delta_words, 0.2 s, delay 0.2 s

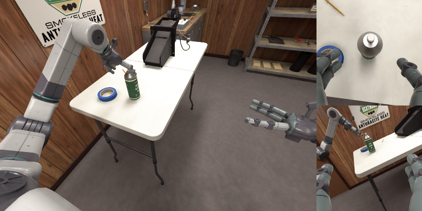R 295 344 308, -79 7 61, 59 31 74, 126, tips 0 -75 146, 12 74 147, -12 74 147. L -185 335 590, 17 86 48, 94 0 -33, 99, tips 0 59 146, 12 -58 147, -12 -58 147. Camera 540, -3 70 72, 100 5 0

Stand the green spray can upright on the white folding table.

R right 0 tipaway 0 L right 6 down 26 away 14 tipaway 0 close 11t500494500i500506500m500506500
